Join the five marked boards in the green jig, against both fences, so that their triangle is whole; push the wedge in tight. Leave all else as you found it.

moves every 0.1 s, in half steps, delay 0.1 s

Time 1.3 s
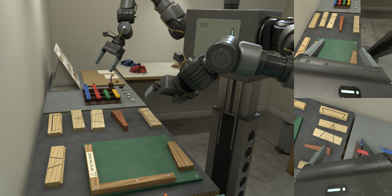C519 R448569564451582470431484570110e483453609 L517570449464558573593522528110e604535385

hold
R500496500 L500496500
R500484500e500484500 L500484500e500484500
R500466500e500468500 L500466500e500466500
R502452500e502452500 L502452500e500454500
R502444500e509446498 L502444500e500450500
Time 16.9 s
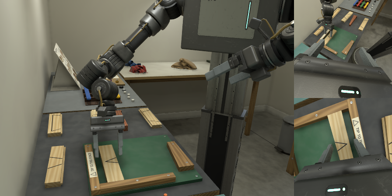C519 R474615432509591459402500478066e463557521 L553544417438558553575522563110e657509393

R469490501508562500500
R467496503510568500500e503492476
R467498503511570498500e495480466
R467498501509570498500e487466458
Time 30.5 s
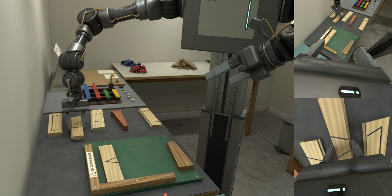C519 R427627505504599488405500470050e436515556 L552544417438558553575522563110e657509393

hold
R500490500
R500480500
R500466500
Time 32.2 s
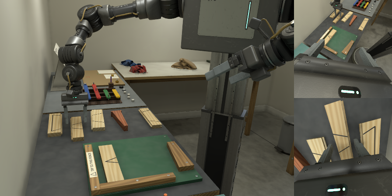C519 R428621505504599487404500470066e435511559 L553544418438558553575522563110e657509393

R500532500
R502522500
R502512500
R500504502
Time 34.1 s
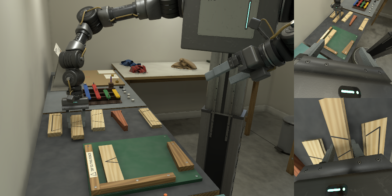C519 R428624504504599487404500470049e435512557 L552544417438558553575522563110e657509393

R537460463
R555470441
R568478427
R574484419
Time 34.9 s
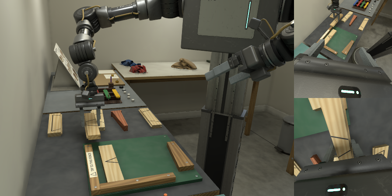C519 R450613481504599487404500470049e435514542 L552544417438558553575522563110e657509393

R578498419
R578502417
R576504419
R578508419
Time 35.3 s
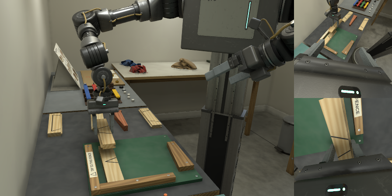C519 R466613464504599487404500470049e439517523 L552544417438558553575522563110e657509393

R576510421
R573512424
R568510429
R553508449
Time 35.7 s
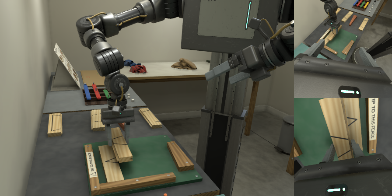C519 R482615448504599487404500470049e448522504 L552544417438558553575522563110e657509393

R534506467
R516502485
R505500495
hold
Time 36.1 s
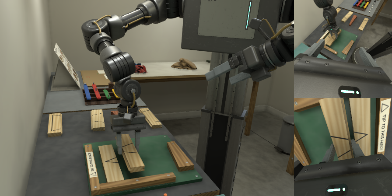C519 R490617440504599487405500470049e454524495 L553544417438558553575522563110e657509393

hold
hold
R500506500
R500514500
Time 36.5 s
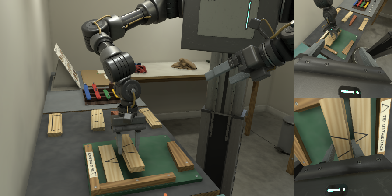C519 R490617440504599487405500470049e454524495 L552544417438558553575522563110e657509393

R500524500
R498532498
R497532497
R491524494
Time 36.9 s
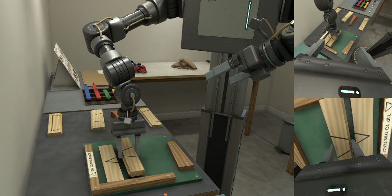C519 R490621439504599487404500470049e456527495 L552544417438558553575522563110e657509393

R481512492
R476506488
R472502487
R472502487
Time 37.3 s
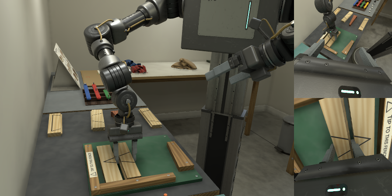C519 R487625438504599487405500470049e457528494 L553544417438558553575522563110e657509393

R478502491
R487502495
R496502499
R502502500
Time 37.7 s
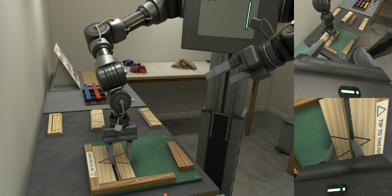C519 R483625436504599487405500470049e457528494 L553544418438558553575522563110e657509393

R512502503
R522502503
R526502502
R523502499
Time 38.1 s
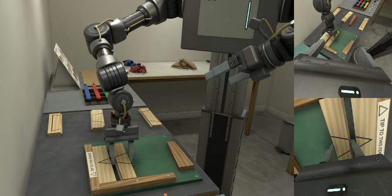C519 R485625436504599487404500470049e457528494 L552544417438558553575522563110e657509393

R515502497
R507502495
hold
hold
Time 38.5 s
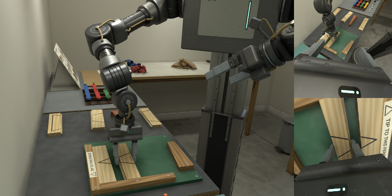C519 R487625436504599487404500471049e458529493 L552544418438558553575522563110e657509393

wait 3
R506500493500500500527
hold
hold
R502498498
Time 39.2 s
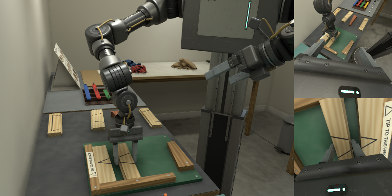C519 R488625436504599487404500471059e458529492 L552544418438558553575522563110e657509393

R502492500
R500482502
R499470504
R498458510498500500500
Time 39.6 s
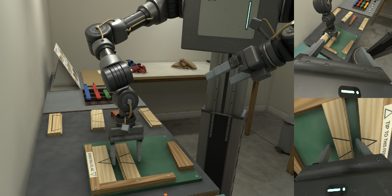C519 R488623435504599487404500471076e458528492 L553544417438558553575522563110e657509393

R489458528
R478464550497502497500
R466474576495502497500
R458484595493502496500e439482605
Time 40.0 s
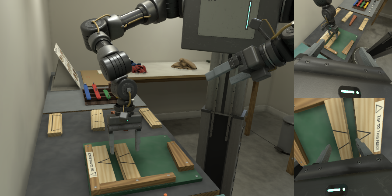C519 R486615441504599485404500471076e452523498 L553544417438558553575522563110e657509393

R453490604490502498500e445482617
R453492606490502498500
R453494604492502498500
R454496602493502496500
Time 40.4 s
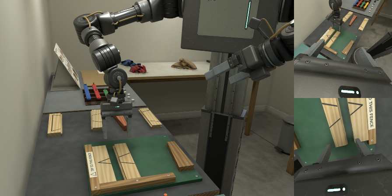C519 R477612461505598479404499473076e440520522 L552544418438558553575522563110e657509393

R453498604493502496500
R453500604492502498500
R453504604490502498500
R453506604490502498500
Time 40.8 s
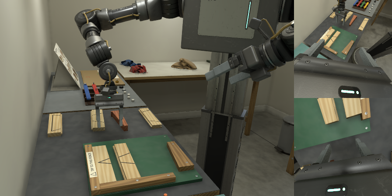C519 R467612482507596474403500474076e436515549 L552544417438558553575522563110e657509393

R453508604491502496500
R454510602492504498500
R454512602492504498500
R456514603492502498500
